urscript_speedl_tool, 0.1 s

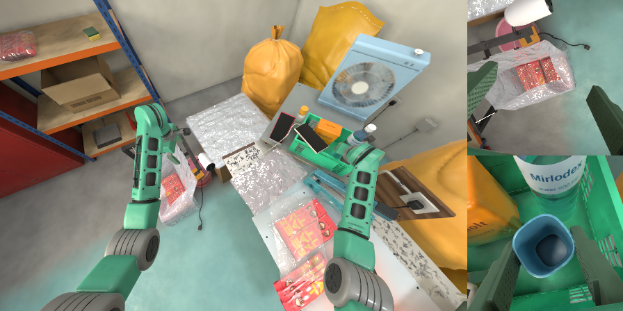R 523 662 348, 34 79 52, 84 0 -54, 54. L -254 636 335, 4 100 4, 2 4 -100, 104. Base. Camera 761, 0 90 44, 100 0 0

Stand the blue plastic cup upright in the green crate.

speedl(in_tool([-0.044, -0.004, 0.064, 0.00, 0.00, 0.00]), a=5) # right
rq_move(145) # right
speedl(in_tool([0.000, 0.000, 0.000, 0.00, 0.00, 0.00]), a=5) # left
rq_move(0) # left
set_base([0.000, 0.000, 0.00])
